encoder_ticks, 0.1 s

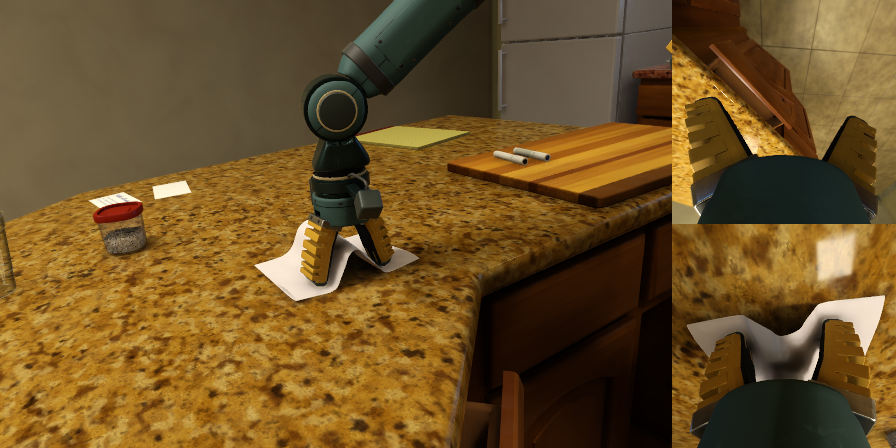R joints 15 52 -15 70 -9 51 68, 623 -429 11, 0 -1 -100, 100 6 0, 65. L joints -30 36 -2 89 -18 66 37, 535 -26 234, 0 0 -100, 0 100 0, 87. Torso joints 152. Camera 870 108 276, -38 -86 -33, -90 43 -10
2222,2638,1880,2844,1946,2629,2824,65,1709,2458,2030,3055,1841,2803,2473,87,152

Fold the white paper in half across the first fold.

2227,2641,1883,2845,1950,2623,2820,58,1708,2461,2030,3052,1841,2805,2473,87,152
